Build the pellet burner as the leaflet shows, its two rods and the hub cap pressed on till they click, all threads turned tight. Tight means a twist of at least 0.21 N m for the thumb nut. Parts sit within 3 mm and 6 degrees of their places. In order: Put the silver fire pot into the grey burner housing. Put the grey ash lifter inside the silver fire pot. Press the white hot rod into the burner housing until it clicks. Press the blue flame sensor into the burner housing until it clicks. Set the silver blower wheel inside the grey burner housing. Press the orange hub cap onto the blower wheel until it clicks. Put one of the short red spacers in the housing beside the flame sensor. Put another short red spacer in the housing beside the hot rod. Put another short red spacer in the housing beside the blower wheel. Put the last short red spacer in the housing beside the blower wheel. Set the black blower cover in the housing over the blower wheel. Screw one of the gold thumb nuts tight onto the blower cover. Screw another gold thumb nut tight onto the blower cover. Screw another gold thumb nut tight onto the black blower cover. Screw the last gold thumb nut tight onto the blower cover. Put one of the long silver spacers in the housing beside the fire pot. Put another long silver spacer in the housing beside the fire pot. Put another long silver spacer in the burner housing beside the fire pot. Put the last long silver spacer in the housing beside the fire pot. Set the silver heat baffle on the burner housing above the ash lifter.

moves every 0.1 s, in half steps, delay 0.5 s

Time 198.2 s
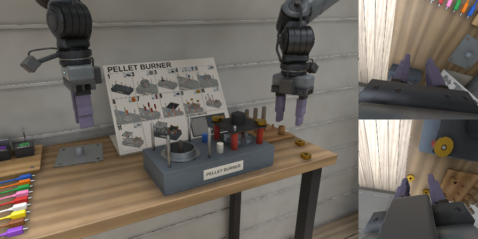C518 R576566433500600500422500563044e636460464 L446550395500600500449500586036e392444360

R531530504500426500500e519500482
R520536503500454500500
R508540500500480500500
R500524500
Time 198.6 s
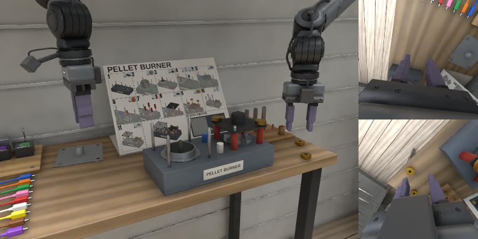C518 R583571434500600500401500514044e642458460 L446550395500600500449500586036e392444360

R499508499
hold
hold
R499514501
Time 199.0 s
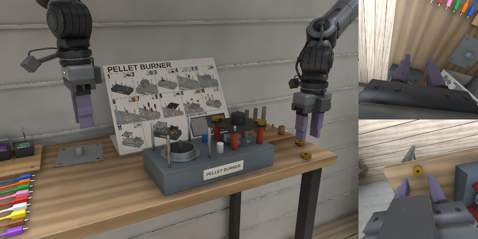C518 R590577435501600500408501460044e646458457 L446550396500600500449500586036e392444360

R500530503
R499538501
R500538500
R500532500
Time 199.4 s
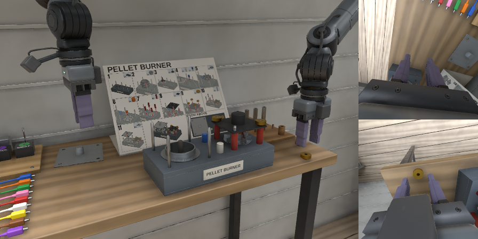C518 R591582434500600500410500456044e644460457 L446550395500600500449500586036e392444360

R500524500
R500512500
R500504500
hold
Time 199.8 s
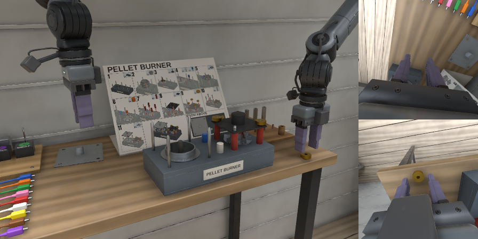C518 R591586435500600500410500456044e642463458 L446550395500600500449500586036e392444360

R500500500500500500476
R500500500
hold
hold
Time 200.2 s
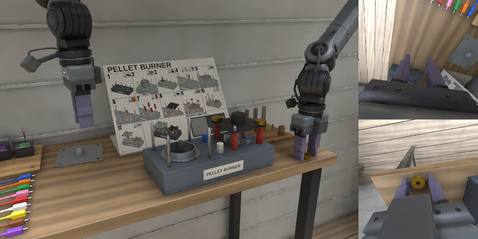C518 R590593435500600500410500456044e639467458 L446550395500600500449500586036e392444360

hold
hold
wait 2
R496476498500492500500e516490493
R489450497500480500500e524478491
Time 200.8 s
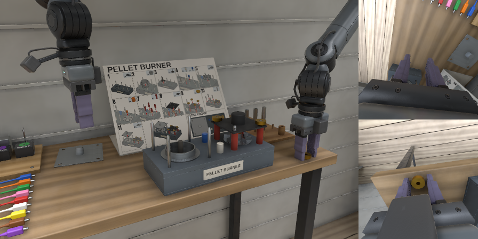C518 R590593435500600500410500456031e639467458 L446550395500600500449500586036e392444360

R472436494500456500500e507476507
R454432489500430500500
R444430487500418500500
R447430487500418500500
R448430489500418500500
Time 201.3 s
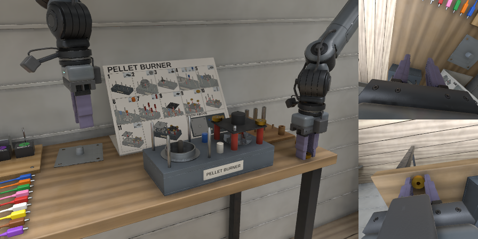C518 R590592435500600500411500455029e641466457 L446550395500600500449500586036e392444360

R447430487499418499500
R445436486499416499500e418492553
R447446487500418500500
R448464486500418500500
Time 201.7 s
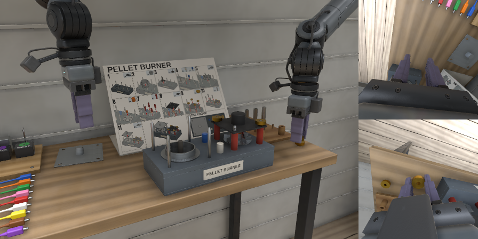C518 R581576432500600500442500418029e639462461 L446550395500600500449500586036e392444360

R448480486499418499500
R445486486499418499500
R444488487500418500500e400494523
R447492487500418500500e400486520
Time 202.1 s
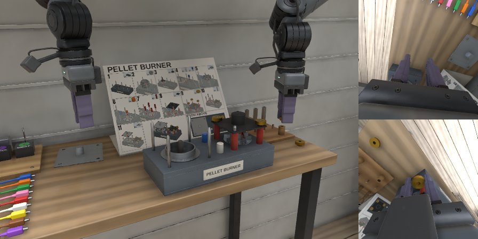C518 R570561430500600500502500400029e626460470 L446550395500600500449500586036e392444360

R448494486500416500500e409488511
R448498486500418500500e418494503
R447500487500418500500
R447502487500420500500
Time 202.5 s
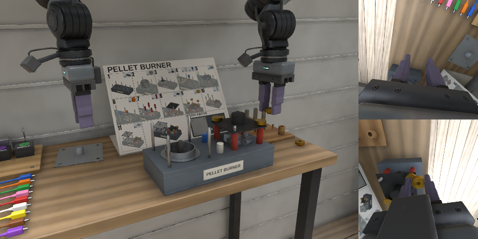C518 R559555427500600500555500417029e606460477 L446550395500600500449500586036e392444360

R451506489500424500500
R465520492500446500500
R483530497499474501500
R496522498499490501500
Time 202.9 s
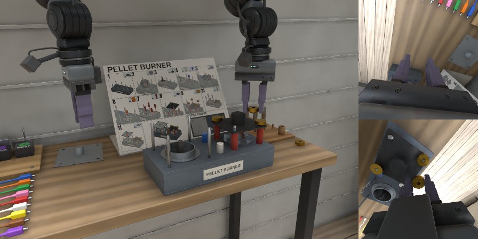C518 R546553424500600500597500474029e586458480 L446550396500600500449500586036e392444360

hold
hold
hold
hold
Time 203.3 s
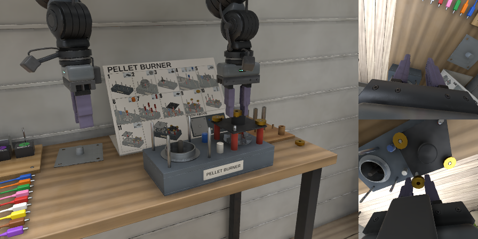C518 R536556421500600500596499527029e573458479 L446550395500600500449500586036e392444360

R500504500
R500508500
R500512497
R501512499
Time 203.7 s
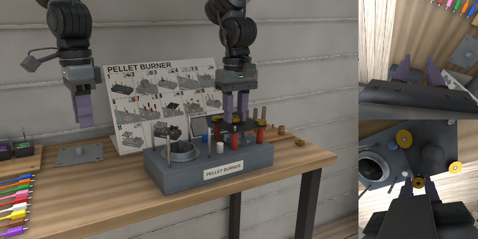C518 R535559421500600500595500531029e573460478 L446550395500600500449500586036e392444360

R500510500
R500510500
R500512500
R500512500
R500508500
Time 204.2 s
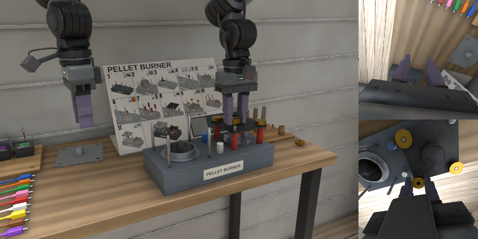C518 R535560421500600500595500531029e573461478 L446550395500600500449500586036e392444360

R500500500
hold
hold
hold
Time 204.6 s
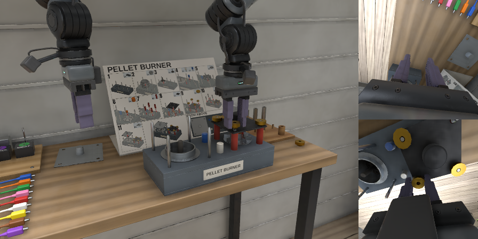C518 R535563421500600500595500531029e573463477 L446550395500600500449500586036e392444360

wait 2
R497500500501550499500
R497502500501600499500
R497502500500616500500
R497502500500618500500
R497502500500618500500
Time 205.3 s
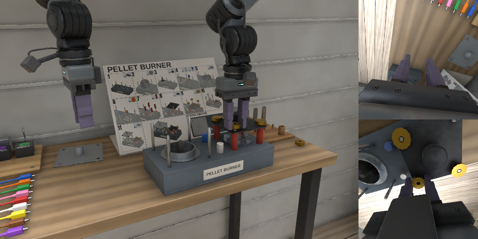C518 R536563421500600500595500531029e574463477 L446550395500600500449500586036e392444360

R497502500501618501500e510512496
R497502500501618501500e501502499
R497502500500618500500
R497502500500618500500e500502500
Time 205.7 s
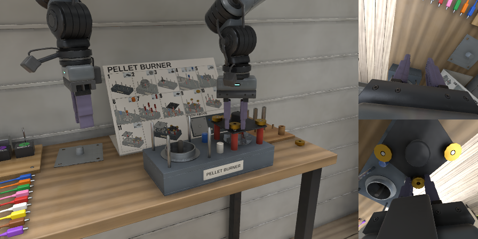C518 R535563421500600500596500473029e577467476 L446550395500600500449500586036e392444360

R497502500501620501500e499500501
R497502500501618501500e499498501
R497502500500618500500e500500500
R497502500500618500500e500500500
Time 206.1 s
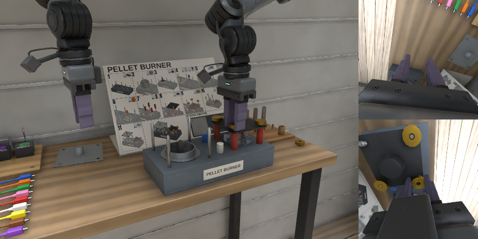C518 R535563421500600500539500408029e579470475 L446550396500600500449500586036e392444360

R497502500501618501500e500500500
R497502500501618501500
R497502500500618500500e500502500
R497502500500618500500e499500501
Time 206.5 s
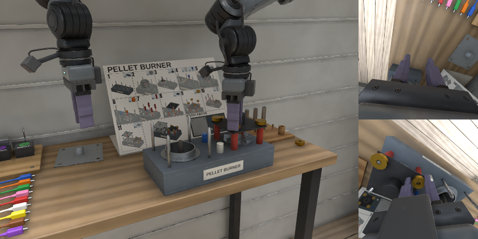C518 R535563421500600500452500412029e580470475 L447550396500600500449500586036e392444360

R497502500500618500500e499498501
R497502500500620500500e500500500
R497502500500620500500e501504499
R497502500501618501500e497500500
